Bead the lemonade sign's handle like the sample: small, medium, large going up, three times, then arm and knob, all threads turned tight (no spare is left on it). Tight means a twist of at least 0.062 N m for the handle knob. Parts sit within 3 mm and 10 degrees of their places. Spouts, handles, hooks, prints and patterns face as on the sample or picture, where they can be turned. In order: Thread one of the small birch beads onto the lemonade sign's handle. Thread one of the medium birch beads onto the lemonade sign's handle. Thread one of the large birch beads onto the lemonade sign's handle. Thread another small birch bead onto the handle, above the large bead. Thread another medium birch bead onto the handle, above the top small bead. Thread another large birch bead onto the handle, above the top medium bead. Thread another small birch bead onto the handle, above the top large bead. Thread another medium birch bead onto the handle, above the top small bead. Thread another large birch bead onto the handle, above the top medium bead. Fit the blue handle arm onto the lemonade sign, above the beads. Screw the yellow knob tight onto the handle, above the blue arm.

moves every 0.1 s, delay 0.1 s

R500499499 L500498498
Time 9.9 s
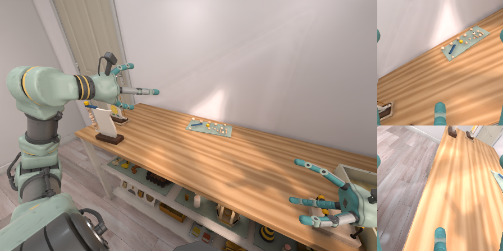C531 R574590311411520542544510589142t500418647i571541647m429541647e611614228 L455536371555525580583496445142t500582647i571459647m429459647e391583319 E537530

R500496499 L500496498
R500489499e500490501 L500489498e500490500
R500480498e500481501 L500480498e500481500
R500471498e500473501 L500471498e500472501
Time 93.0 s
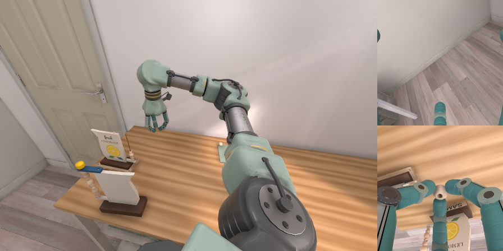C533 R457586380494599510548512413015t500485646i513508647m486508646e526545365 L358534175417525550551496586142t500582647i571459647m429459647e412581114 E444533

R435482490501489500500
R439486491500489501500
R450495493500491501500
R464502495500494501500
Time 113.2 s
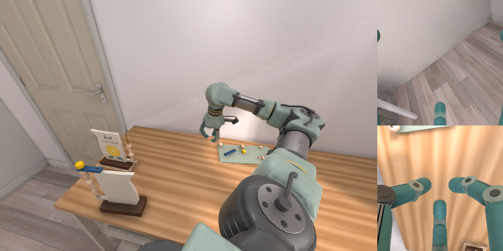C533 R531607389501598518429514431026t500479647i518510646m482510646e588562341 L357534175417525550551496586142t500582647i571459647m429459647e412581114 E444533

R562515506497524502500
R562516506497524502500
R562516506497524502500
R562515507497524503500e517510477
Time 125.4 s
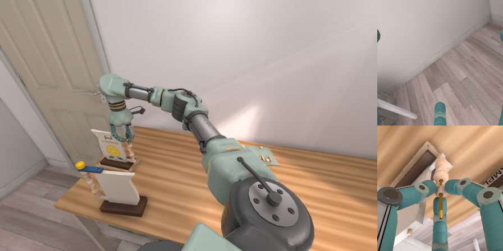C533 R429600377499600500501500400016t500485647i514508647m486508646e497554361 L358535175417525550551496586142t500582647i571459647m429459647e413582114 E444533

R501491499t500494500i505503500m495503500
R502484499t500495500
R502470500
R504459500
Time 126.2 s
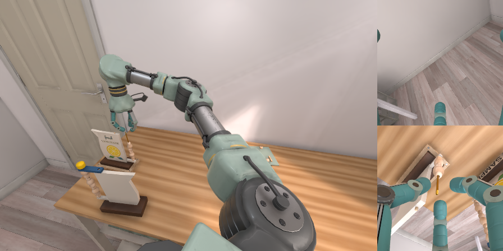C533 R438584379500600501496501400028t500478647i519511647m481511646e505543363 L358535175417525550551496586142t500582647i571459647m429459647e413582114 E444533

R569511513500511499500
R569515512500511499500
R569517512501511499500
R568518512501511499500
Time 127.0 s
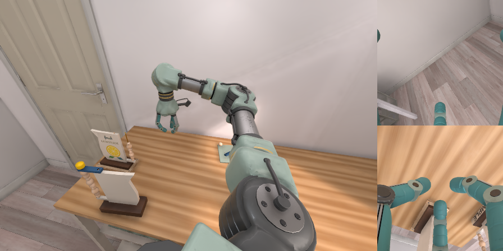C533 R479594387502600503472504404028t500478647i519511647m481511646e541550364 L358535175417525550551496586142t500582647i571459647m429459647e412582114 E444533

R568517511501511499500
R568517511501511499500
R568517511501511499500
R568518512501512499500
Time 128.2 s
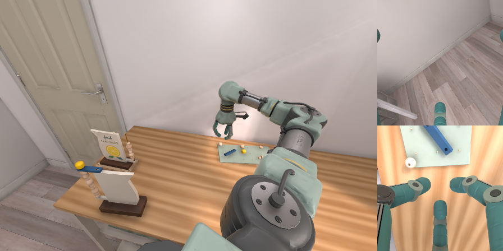C533 R547612400506600505437508423028t500478647i519511647m481511646e586559343 L357534175417525550551496586142t500582647i571459647m429459647e412581114 E444533

R568517512501512499500
R568518512501512499500
R568517511502511499500e511510487
R568517511502511499500
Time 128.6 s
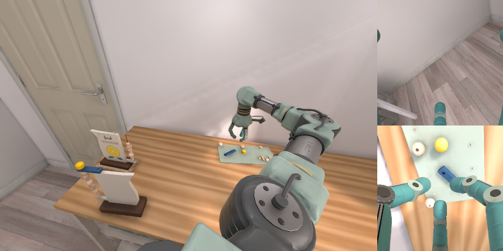C533 R569619404507600505427509432028t500478647i519511647m481511646e592562337 L357535175417525550551496586142t500582647i571459647m429459647e412582114 E444533

R568517511502511499500
R567518511502512499500
R564519511502512499500
R559522510502511499500
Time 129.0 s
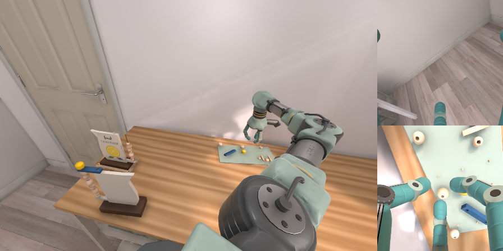C533 R594626409509599506418510444028t500478647i519511647m481511646e593565335 L357535175417525550551496586142t500582647i571459647m429459647e412582114 E444533

R542525507501508499500
R525526504501506499500
R510520502
R504513500
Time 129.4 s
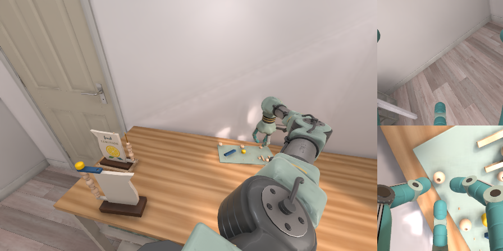C533 R605635411510599506413511451028t500478647i519511647m481511646e590567339 L357535175417525550551496586142t500582647i571459647m429459647e412582114 E444533

R501506499
hold
hold
hold
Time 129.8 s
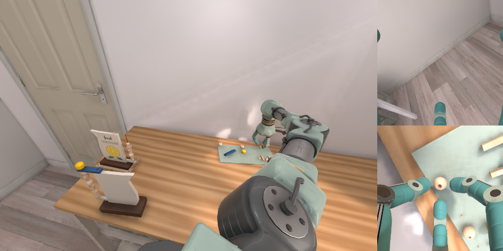C533 R605637411510599506413512451028t500478647i519511647m481511646e589567339 L357535175417525550551496586142t500582647i571459647m429459647e412582114 E444533

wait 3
R499498498
Re501505499
hold
hold
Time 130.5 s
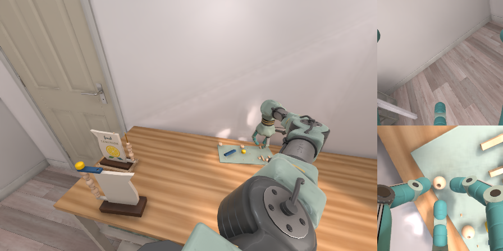C533 R605637411510599506413512452028t500478647i519511647m481511646e590568339 L357535175417525550551496586142t500582647i571459647m429459647e412582114 E444533

hold
hold
R502503500
R503507501
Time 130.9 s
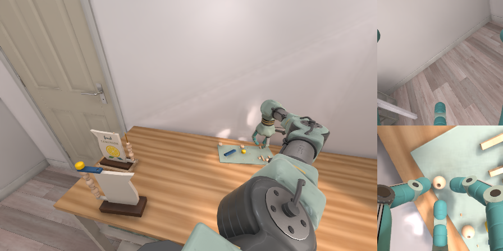C533 R605637411510599506413512452028t500478647i519511647m481511646e589569339 L357535175417525550551496586142t500582647i571459647m429459647e412582114 E444533

R503511501
R502512501
R502511500
R501508500
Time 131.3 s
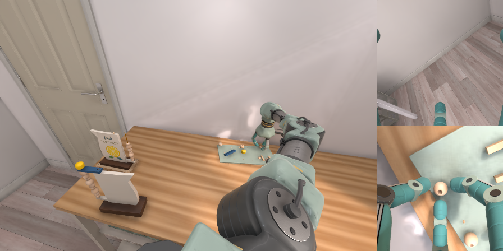C533 R606641412510599506413512452028t500478647i519511647m481511646e588569340 L357535175417525550551496586142t500582647i571459647m429459647e412582114 E444533

hold
hold
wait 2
Rt500504500i497498500m503498500
Rt500505500i496498500m504498500
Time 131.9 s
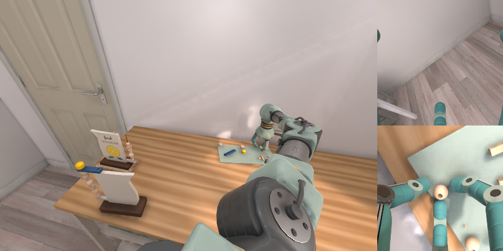C533 R606642412510599506413512451027t500479647i519511646m481511646e587570341 L357535175417525550551496586142t500582647i571459647m429459647e412582114 E444533

Rt500505500
Rt500505500i496498500m504498500
Rt500505500i496498500m504498500
Rt500505500i496498500m504498500
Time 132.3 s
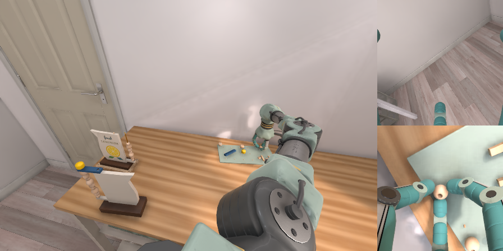C533 R606642412510599506413512451017t500485647i515509647m485509647e587570341 L357535175417525550551496586142t500582647i571459647m429459647e412582114 E444533

Rt500502499i498499499m502499499
Rt500503498i496498498m504498498
R501499499
R501493499
R500485498500499499500
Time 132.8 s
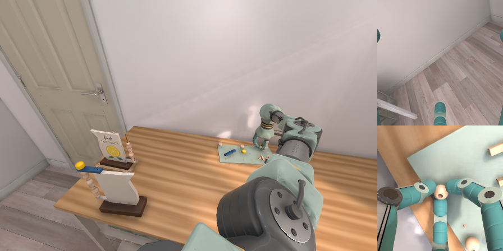C533 R606642412510599506413512451016t500485647i514508647m486508647e587570340 L357535175417525550551496586142t500582647i571459647m429459647e412582114 E444533

R495474498500497500500
R487466496500494500500
R470464493500490500500
R453467489500486500500
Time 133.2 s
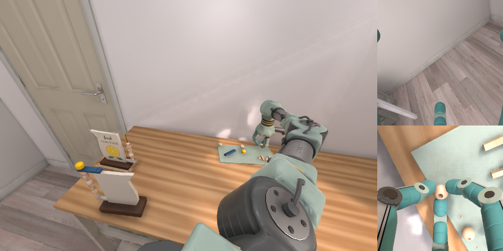C533 R603634411510599506415512448015t500485647i514508647m486509647e591567337 L357535175417525550551496586142t500582647i571459647m429459647e412582114 E444533

R440471487500483500500
R434475486500483500500
R432477486500483500500e502495498
R432478485500483500500e498496503
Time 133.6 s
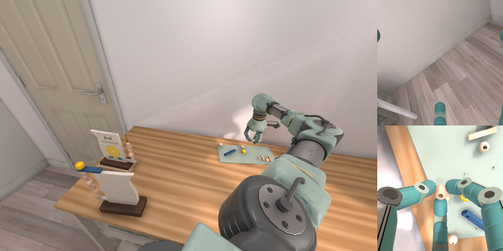C533 R584625408509599508426512433015t500485647i514508647m486509647e594565334 L357535175417525550551496586142t500582647i571459647m429459647e412582114 E444533

R432478485500483501500
R432478485500482501500
R432478485499482501500
R432478486499483500500
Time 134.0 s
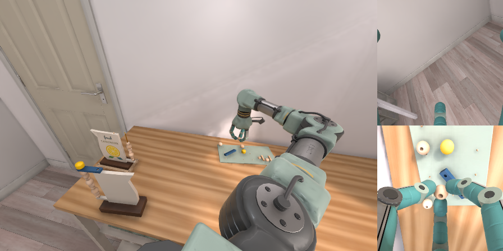C533 R561618403507599510441513420015t500485647i514508647m486509647e592562337 L357534175417525550551496586142t500582647i571459647m429459647e412581114 E444533

R433478486499483500500
R432478486500483500500
R432478485500483501500
R432478485500483501500
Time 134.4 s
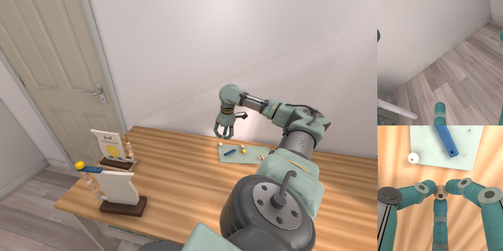C533 R538611398506599511458513410015t500485647i514508647m486509647e584559344 L357534175417525550551496586142t500582647i571459647m429459647e412581114 E444533

R433478486500483501500
R433478486500483500500
R433478486500483500500
R432477486500482500500
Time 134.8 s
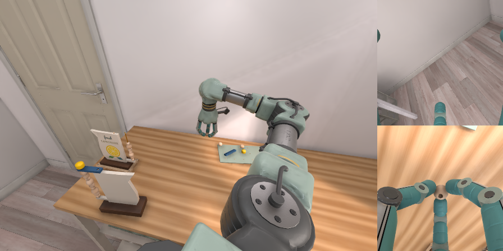C533 R519605395503599512474512404015t500485647i514508647m486509647e576557351 L357534175417525550551496586142t500582647i571459647m429459647e412581114 E444533

R432478486499482500500e450489524
R432477486499483501500e448486522
R433477486500483501500
R433477486500483501500
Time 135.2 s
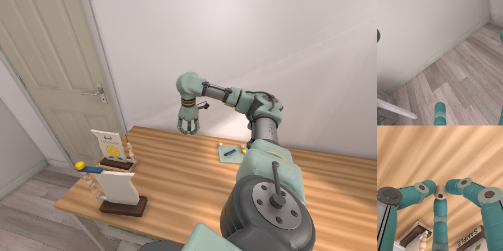C533 R493598389500599512496512401015t500485647i514508647m486509647e556553361 L357535175417525550551496586142t500582647i571459647m429459647e412582114 E444533

R433478486500483500500i496498498m503497498
R433478485500483500500
R433478486500483500500
R433478486500483501500
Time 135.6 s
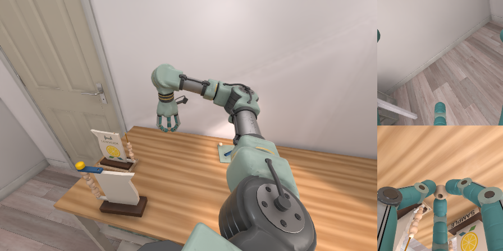C533 R470590385498599511516512402015t500485647i514508646m486508646e536548365 L357535175417525550551496586142t500582647i571459647m429459647e412582114 E444533

R433478486500483501500
R433479486501483501500
R434481486501483500500
R437486486500484500500
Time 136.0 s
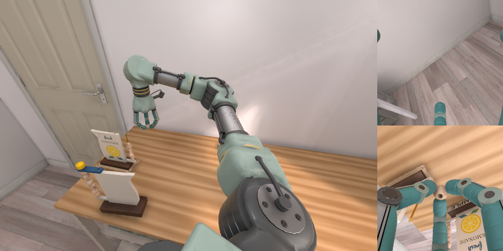C533 R448584380496599511535512407015t500485647i514508646m486508646e515544364 L358535175417525550551496586142t500582647i571459647m429459647e412582114 E444533

R448494488500487500500
R461501491500491501500
R478506496
R491506499
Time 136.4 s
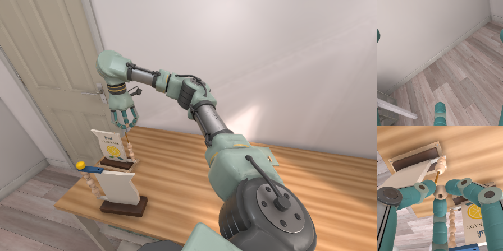C533 R431582377495599510548511413015t500485647i514508646m486508646e501544361 L358535175417525550551496586142t500582647i571459647m429459647e413582114 E444533

R499504500500499501500
hold
hold
hold
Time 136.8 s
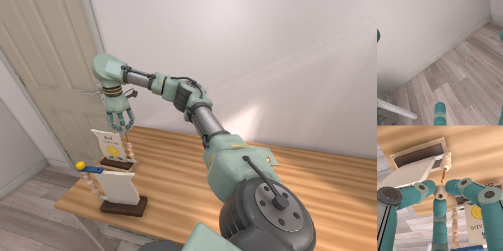C533 R429584377494599510549512414015t500485647i514508646m486508646e500545361 L358535175417525550551496586142t500582647i571459647m429459647e413582114 E444533

hold
Rm504498498
R502499500
R503500500
hold
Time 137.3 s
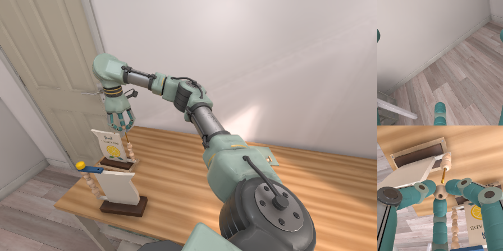C533 R429584377494599510549512414015t500485647i514508646m486508646e500545361 L358535175417525550551496586142t500582647i571459647m429459647e413582114 E444533

hold
hold
R501503500
R500507500
R500510500
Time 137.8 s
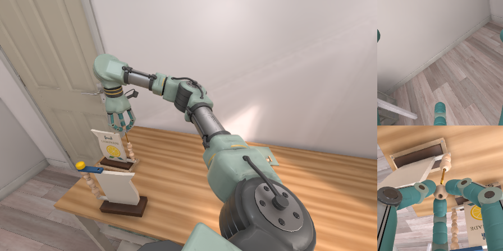C533 R429584377494599510549512414015t500485647i514508646m486508646e500545362 L358535175417525550551496586142t500582647i571459647m429459647e413582114 E444533

R500510500
R501509500
R501509500
R502512500
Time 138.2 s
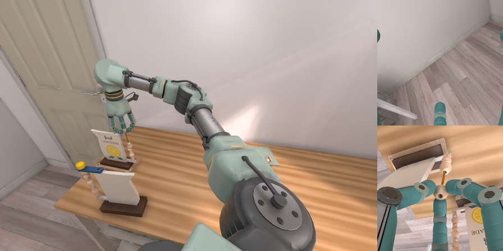C533 R429588377494599510549512414015t500485647i514508646m486508646e501548362 L358535175417525550551496586142t500582647i571459647m429459647e413582114 E444533

R502517500
R501522500
R501525500
R501524500
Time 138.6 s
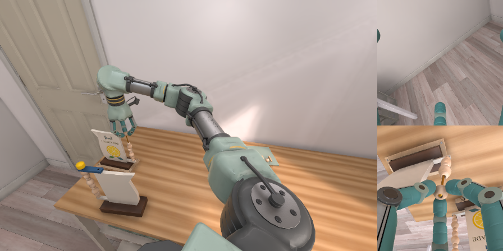C533 R429593377494599510549512414015t500485647i514508646m486508646e501551362 L358535175417525550551496586142t500582647i571459647m429459647e413582114 E444533

R502521500i497497498m504499498
R502513500500500500500
hold
hold
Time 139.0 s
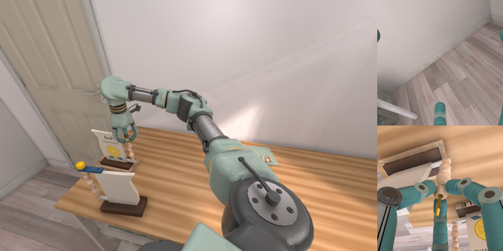C533 R429601377494599510549512414015t500485647i514508646m486509646e502555363 L358535175417525550551496586142t500582647i571459647m429459647e413582114 E444533

hold
R501498500t500502499i497498499m503498499
Rt500501500i499499500m501499500
R501497500t500499500i501500500m499500500
R501497500t500498500i502501500m498501500
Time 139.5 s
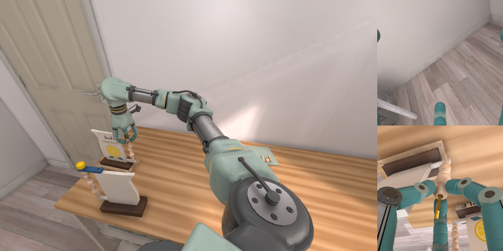C533 R429601377494599510549512414016t500485647i514508647m486509646e502556363 L358535175417525550551496586142t500582647i571459647m429459647e413582114 E444533

R501496500t500496500i503502500m497502500
R501495499t500495500i504503500m496503500
R501489499t500492500i505503500m495503500
R501482499t500494500
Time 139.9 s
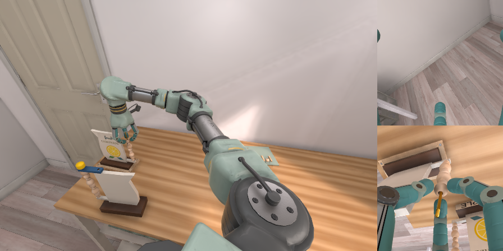C533 R429600377494599510549512413023t500482647i517510647m483511646e501555363 L358535175417525550551496586142t500582647i571459647m429459647e413582114 E444533

R502467500m498501500
R505457501500501500500m499500500
R520458506501506500500
R538469511502511499500
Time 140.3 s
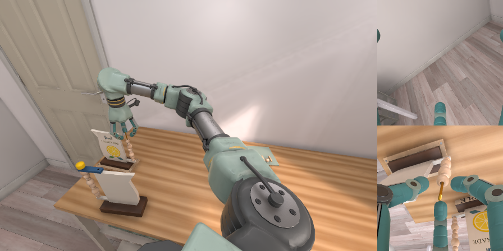C533 R430590377494599510548512413032t500476647i521512647m480512646e502548362 L358535175417525550551496586142t500582647i571459647m429459647e413582114 E444533

R554489517503516499500
R563506520503519499500
R565519521503521499500
R565524521503521499500
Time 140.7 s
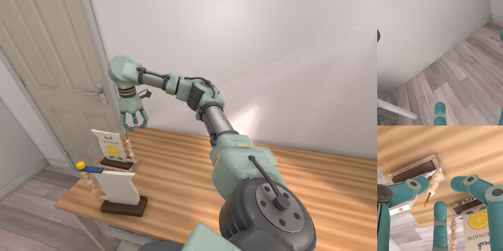C533 R446586383497599514532515406032t500476647i521512647m480512646e518546365 L358535175417525550551496586142t500582647i571459647m429459647e413582114 E444533

R565526521504521499500
R565526520504521499500
R565526520504521499500
R564526520503521499500
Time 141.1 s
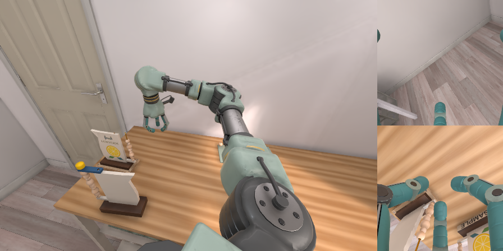C533 R468595390502598519509519402032t500476647i521512647m480512646e537551365 L358535175417525550551496586142t500582647i571459647m429459647e412582114 E444533

R564526520503521499500
R564526520504521500500
R564526520504521500500
R564525520504521499500
